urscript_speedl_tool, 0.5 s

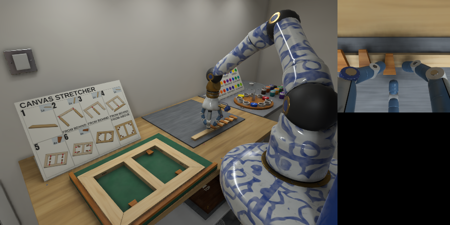R 197 487 910, -2 100 1, -98 -2 -18, 34, tips 0 -25 147, 22 13 147, -22 12 146. Base. Camera 1325, -1 42 91, 100 2 0

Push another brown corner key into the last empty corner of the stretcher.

speedl(in_tool([-0.030, 0.000, -0.014, 0.00, 0.00, 0.00]), a=5)
rq_move(194)
set_thumb([0.000, 0.000, 0.000])
set_index([0.000, 0.000, 0.000])
set_middle([0.000, 0.000, 0.000])
set_base([0.000, 0.000, 0.000])
